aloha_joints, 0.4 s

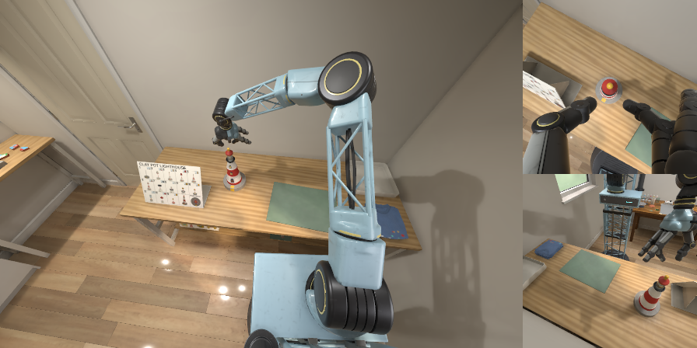R joints 4 50 56 95 111 -46 -31, 760 419 435, 37 14 -92, 36 -93 0, 44, tips 0 -35 176, 30 118 162, 0 33 178, -30 117 164. Torso joints 741. Camera 17 206 1086, 63 2 -78, 3 -100 0
[0.068, 0.867, 0.972, 1.655, 1.937, -0.808, -0.539, 0.29, 0.000, -0.035, 0.176, 0.030, 0.118, 0.162, 0.000, 0.033, 0.178, -0.030, 0.117, 0.164, 0.741]

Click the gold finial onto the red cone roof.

[0.143, 0.747, 1.030, 1.815, 1.972, -0.788, -0.482, 0.32, 0.000, -0.037, 0.176, 0.030, 0.124, 0.158, 0.000, 0.034, 0.178, -0.030, 0.123, 0.158, 0.741]
